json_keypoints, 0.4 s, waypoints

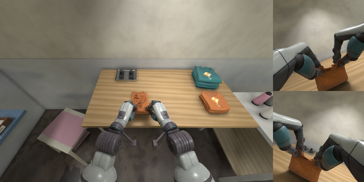R 541 -78 121, 61 34 -72, 75 6 66, 0, tips 19 47 154, 32 62 155, 6 64 155. L 540 12 122, 61 -34 -72, -75 6 -66, 0, tips 21 -46 154, 28 -65 155, 7 -62 155. Base. Head 0 48. Camera 188 0 672, 67 0 -74, 0 -100 0
{"right": {"points": [467.7, -118.7, 206.5, 533.3, -78.6, 113.9, 548.2, -77.3, 127.2], "thumb": [19.3, 46.8, 153.8], "index": [31.6, 61.5, 154.7], "middle": [5.7, 63.8, 155.3]}, "left": {"points": [466.5, 53.0, 208.2, 532.3, 12.8, 115.7, 547.2, 11.7, 129.0], "thumb": [20.6, -45.8, 154.2], "index": [28.0, -64.8, 155.2], "middle": [6.7, -62.2, 155.4]}, "base": [0.0, 0.0, 0.000], "head": [0.000, 0.837]}

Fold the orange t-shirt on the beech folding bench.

{"right": {"points": [540.4, -117.5, 249.0, 580.6, -78.3, 142.5, 598.4, -77.1, 151.5], "thumb": [24.5, 77.9, 141.5], "index": [28.2, 41.2, 145.4], "middle": [6.3, 52.9, 150.0]}, "left": {"points": [538.9, 54.5, 250.0, 579.7, 14.0, 144.2, 597.4, 12.9, 153.3], "thumb": [24.3, -77.4, 141.5], "index": [28.7, -44.2, 146.4], "middle": [6.4, -50.5, 149.2]}, "base": [0.0, 0.4, 0.000]}
